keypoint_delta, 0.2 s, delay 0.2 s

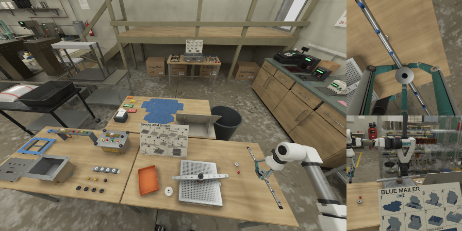R 568 812 294, -1 100 -1, 52 0 -85, 22, tips 0 -17 199, 15 9 199, -15 9 199. Base. Camera 982, 0 68 73, 100 1 0

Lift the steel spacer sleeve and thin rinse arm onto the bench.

R508600499513500490491500512t500514495i482489493m516490494 B500500500
